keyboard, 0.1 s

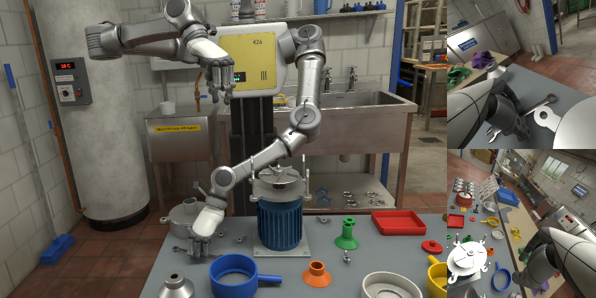R -16 144 808, 0 100 0, 64 0 -77, 13, tips 15 30 134, 16 71 135, 7 47 81, -11 44 71. L -117 600 811, -16 98 7, 39 0 92, 1, tips 18 -38 121, 19 -63 122, 7 -47 78, -11 -44 70. Base. Camera 602, -2 32 95, 100 7 0

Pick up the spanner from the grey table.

R> x1 L> r3 x1 middle 0 0 -1 ring 0 0 -1
